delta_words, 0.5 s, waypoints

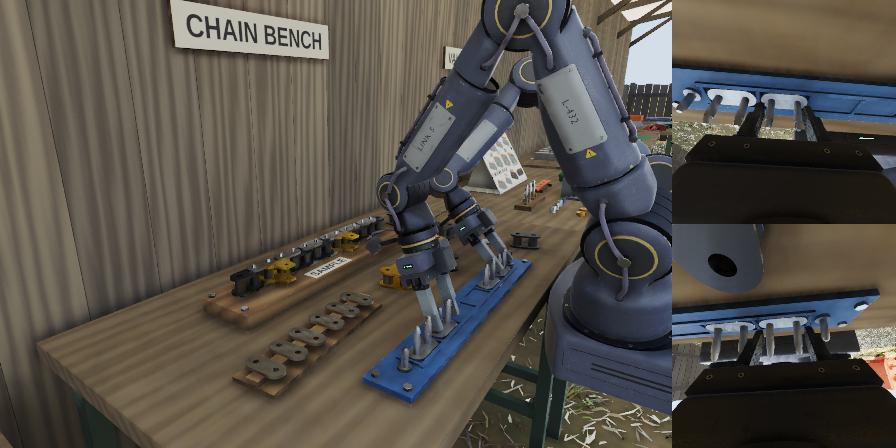R 359 360 901, 53 74 -41, 61 0 79, 58. L 173 359 659, 30 93 -22, 61 0 79, 55. Base. Camera 397, -1 28 96, 100 2 0

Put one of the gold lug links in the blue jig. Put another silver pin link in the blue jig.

R up 23 away 1 tipaway 0 L up 22 tipaway 0 open 3 B500500500
